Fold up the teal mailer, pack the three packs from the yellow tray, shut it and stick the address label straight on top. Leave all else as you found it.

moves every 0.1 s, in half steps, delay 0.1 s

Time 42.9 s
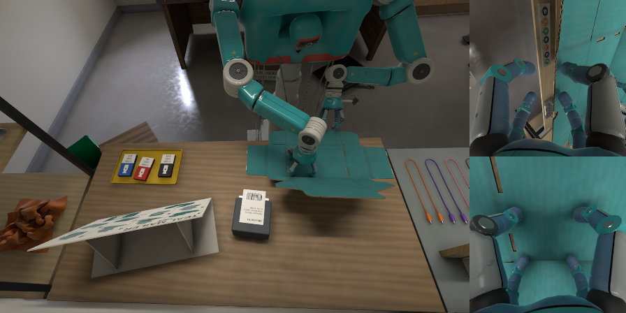C558 R548697360500600499566499425080t500453623i547500623m500546623r453500623e492625402 L586700406496574433567452443045t500529624i529500623m500471623r471500623e660657438

L498494459502498500500
L499482475506500499500
L499466487510500500500
Rr503500501 L501458488512500501500
L500454482515500499500
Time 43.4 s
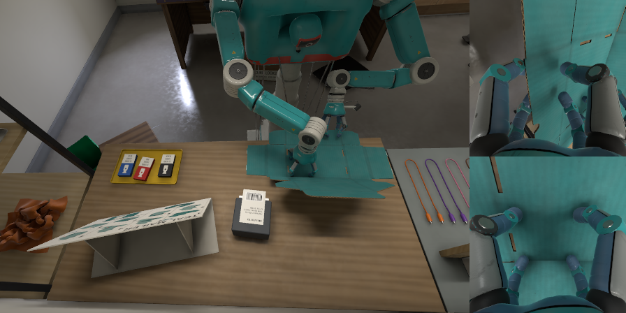C558 R548697360500600499566499425080t500453623i547500623m500546623r453500623e492625402 L585698398496577436567454442045t500529624i530500623m500471623r471500623e659654433

L497452475513500499500
R500518502m500503501 L496454469510500500500
L496458460506500501500i497500500m500503500
L496464450504500501500i496500499m500503499
R499518504i500500502 L494472443504500501500m500504499
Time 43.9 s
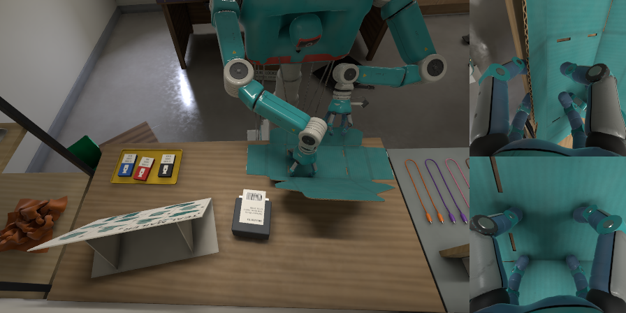C558 R548697360500600500565499424080t500453623i547500623m500546623r453500623e492625402 L585686391497583445567461437047t500529624i532500624m500468624r471500623e658647425

R499518504502498500500 L494480441504500501500i495500499m500504499
Rm500504500 L494492441m500504499
L494500441i496500499m500505499
L496508450
L498512461m500505499
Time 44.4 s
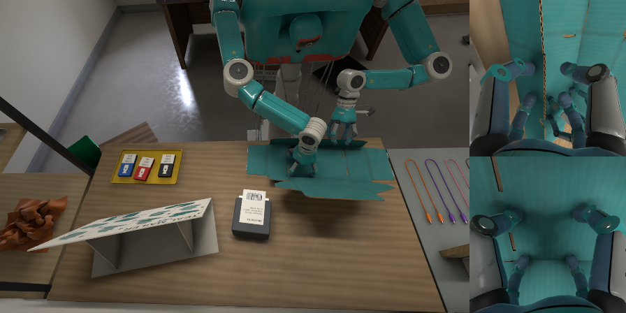C558 R548697359501600499565499424081t500453623i547500624m500547623r453500623e492625402 L584683377497585447567463435047t500529624i529500623m500469623r471500623e656642420

Ri501500500 L500510473m500506499
Rm500501500 L501504488i501500500
L503494513
L504486538i502500501
Rm500500501r503500501 L505488552m500503499
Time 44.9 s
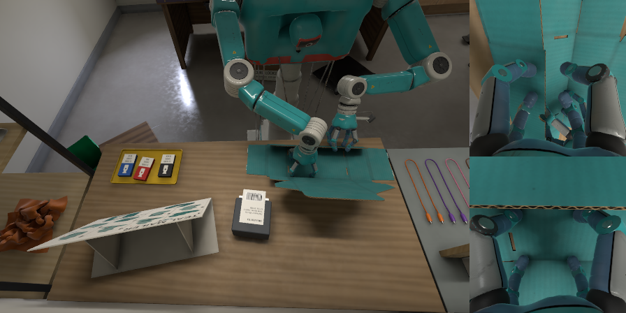C558 R548697359500600499565499424082t500453623i547500623m500549623r453500623e492625402 L584684374496585447567463436044t500529624i528500623m500472623r471500623e655642419

L506498557
Rm500499501 L504512556m500500499
Rm500499500 L503520552m500499500
L502514531m500498501
Rm500498500 Lm500497501
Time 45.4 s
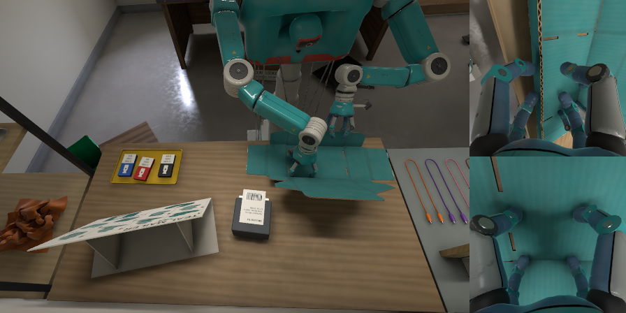C558 R548697359500600499565499424082t500453623i547500623m500548623r453500623e492625402 L585685388496585447567463436041t500529624i529500623m500474622r471500623e658646423

Lm500497501
hold
Rm500497500 L500498500
hold
Rr504500500 L513482505
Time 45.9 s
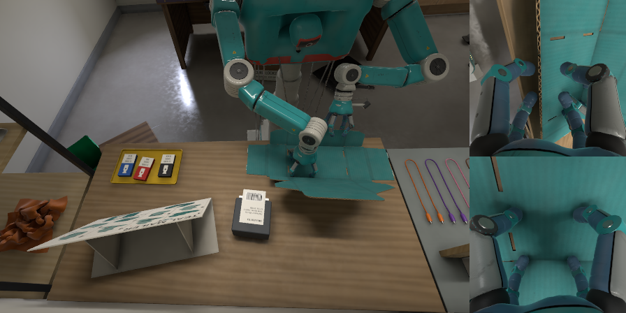C558 R548697359500600499565499424082t500453623i547500623m500548623r453500623e492625402 L585685390497585447567463436044t500529624i529500623m500471623r471500623e658646424

Rm500496500 L536456512
Ri500500501 L543454511505492505500
Rr503500501 L532476505514480513500
L521494498517474518500
Rm500496500 L518498494516474520500
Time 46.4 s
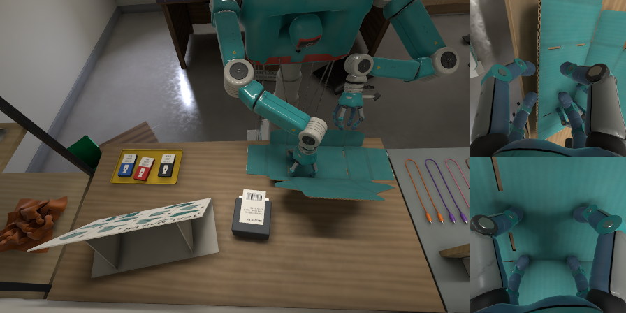C558 R548697359501600499566499425082t500453623i547500623m500548623r453500623e492625402 L592678392496587450573469439045t500529624i529500623m500471623r471500623e665642426

L522500494516476520500
Rm500495500 L526502493517476518500
Rm500496501 L526504491517474518500
L526504491516474520500
Ri500500502 L522504492516476520500
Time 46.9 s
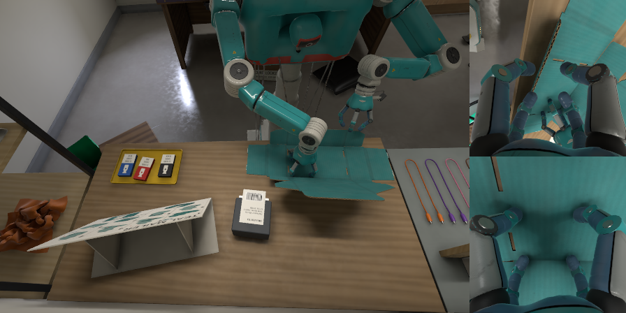C558 R548697359500600499566499425079t500453623i547500623m500546623r453500623e492625402 L598679391491592463589491456045t500529624i529500623m500471623r471500623e670643432

L522506492517476518500
Rm500498500 L518506492517476518500
Ri500500501m500498500 L516506491516476520500
L522522484513480515500
Rm500499500 L531542472508486510500
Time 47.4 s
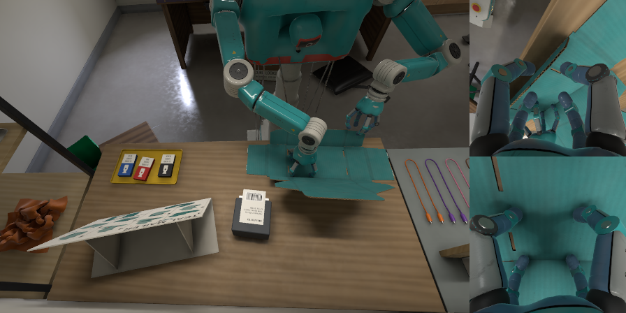C558 R548697359501600500566499425079t500453623i547500624m500546623r453500623e492625402 L603681389481595474597514478045t500529624i529500623m500471623r471500623e674644438

L525550469
L512544472
L502526470508500500500
L500502461518502502500
Rm500500501 L492484451524504503500
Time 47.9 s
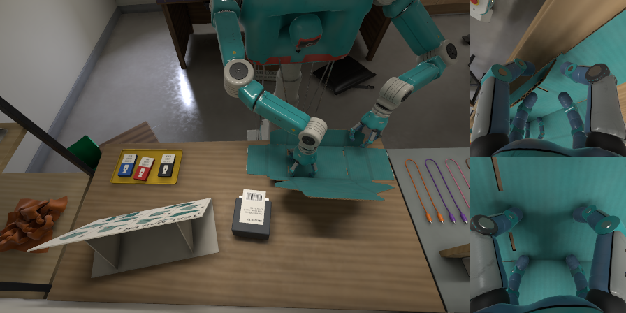C558 R548697359501600500566499425079t500453623i547500624m500545623r453500623e492625402 L608691382478595478597519485045t500529624i529500623m500471623r471500623e674646440

Ri501500500m500501500 L481476445526504501500
L464476447524502501500i499500499
L446478456524502501500
L434486472525504499500i497500499
L431496487525504499500i497500499
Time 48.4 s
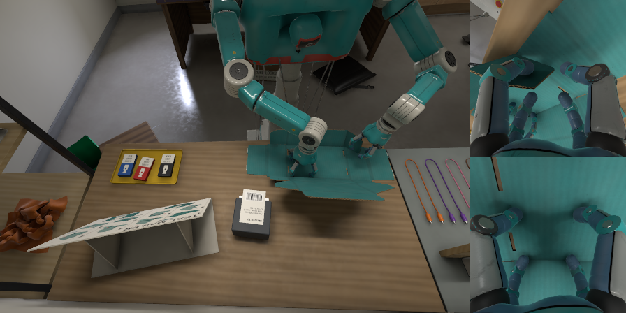C558 R548697359500600499566499425079t500453623i547500623m500546623r453500623e492625402 L601687369476597501596524488045t500529624i531500624m500471623r471500623e661642422

L438504501525502497500
L446510513524502493500
Rm500502500 L452516525520504492500
Ri500500501 L460522533518504494500
Rm500502501 L484510517
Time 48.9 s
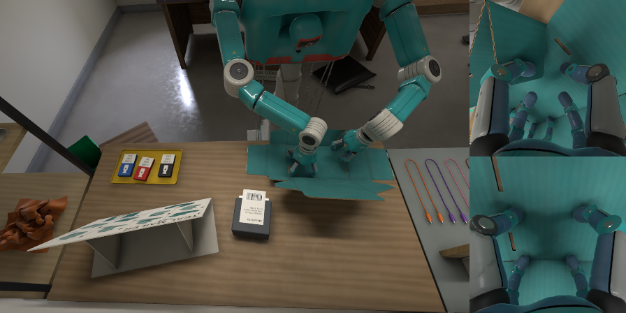C558 R548697359500600499566499425079t500453623i547500623m500546623r453500623e492625402 L585689371480595524597523490045t500529624i528500623m500471623r471500623e643640412

L513492486496498501500
L537480469482496506500i501500500
Rm500503501 L553478470476496509500
L564484485474496507500
L570492498472496504500
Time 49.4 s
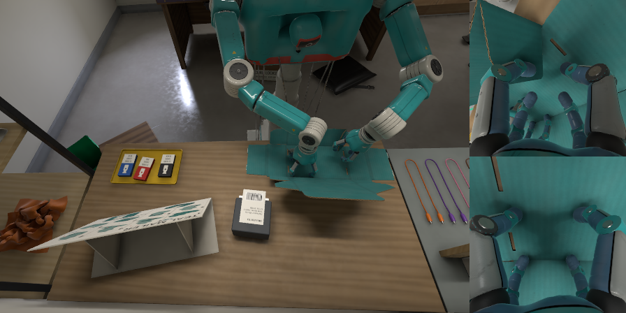C558 R548697359501600499566499425079t500453623i547500623m500546623r453500623e492625402 L589687369478596517596524490045t500529624i528500623m500471623r471500623e648640414

L573498491479498502500i501500501
Rm500504500r503500501 L575502473
L565506452
L547510441502500500500
L536512434504500499500
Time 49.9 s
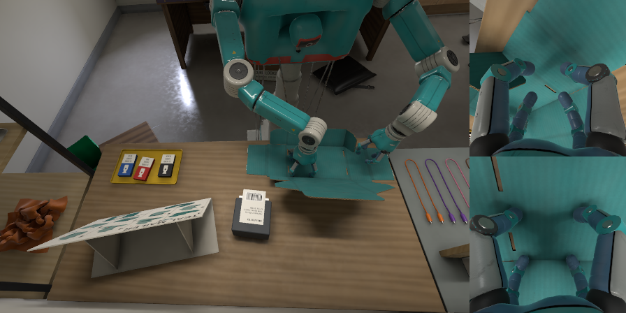C558 R548697359501600499566499425080t500453623i547500623m500546623r453500623e492625402 L608687363476597503596524488045t500529624i529500623m500471623r471500623e661639421

L531514431504500499500
L520518435504500499500
L506524442506502499500
L487526454509502498500
L458514477
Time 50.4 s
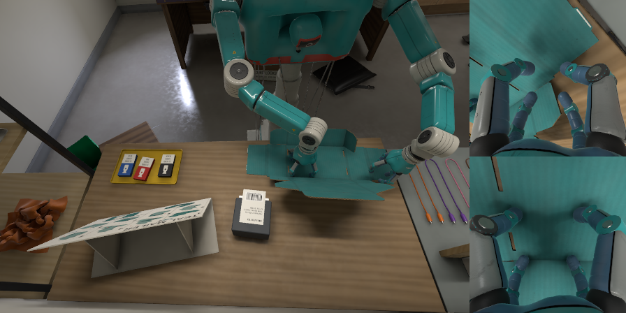C558 R548697359500600499566499425080t500453623i547500623m500547623r453500623e492625402 L615692346476597508596525488045t500529624i529500623m500471623r471500623e648633410

L439500499
L463490521494498499500
L493484531492498500500
L507488524494498501500
hold
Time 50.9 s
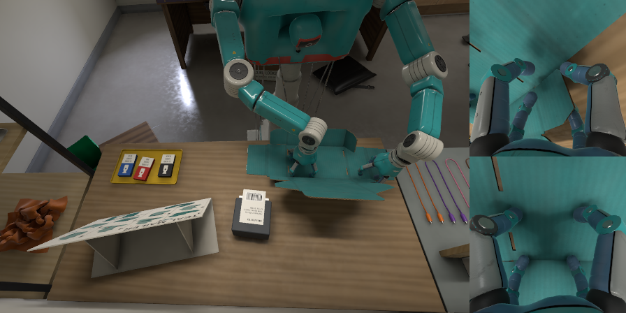C558 R548697359500600499566499425081t500453623i547500623m500547623r453500623e492625402 L606692347477597507596524488045t500529624i529500623m500471623r470500623e644634409

Lr502500499
hold
Lr503500499
L497494505498500502500
Rm500502501 L491484525491500502500
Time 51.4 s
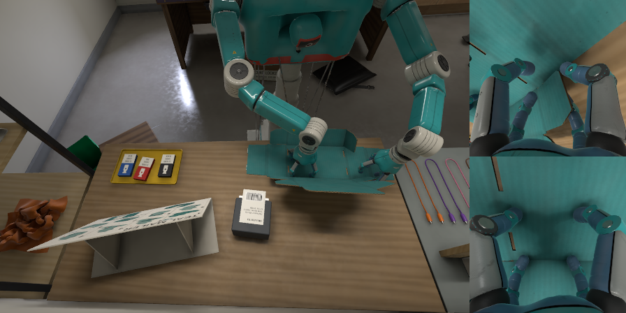C558 R548697359500600499566499425081t500453623i547500623m500547623r453500623e492625402 L606692348477597506596524488045t500529624i529500623m500471623r470500623e646635411

L481474543487498501500
Rm500501501 L463472549489498506500
L448476542490500508500
L441488526485498511500r503500500
L440500514479498512500
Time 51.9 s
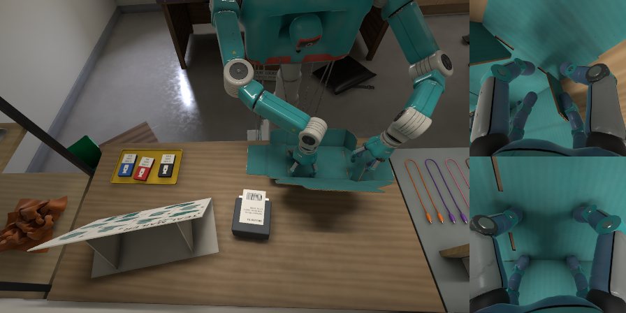C558 R548697359501600499566499425081t500453623i547500623m500547623r453500623e492625402 L598686357473596497596526487045t500529624i529500623m500471623r470500623e655640417

L443510500478498510500
Rm500501500 L447518489476496505500
Rr502500501 L451524479479496504500
L466520478483498503500r499500500
L496502497498500500500
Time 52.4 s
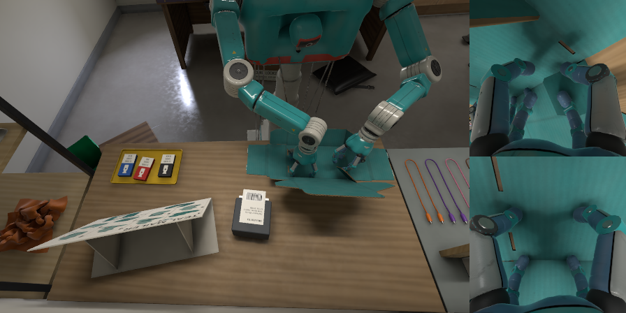C558 R548697359501600499566499425081t500453623i547500623m500547623r453500623e492625402 L583689356467591476594530484045t500529624i529500623m500471623r473500623e651646420

Rm500500501 L529482516513502499500r498500500
Rm500500501 L551474519523504497500r498500500
Rm500500501 L561478511528504494500r498500500
Rm500499500 L566488496526504491500
L564496487521504490500
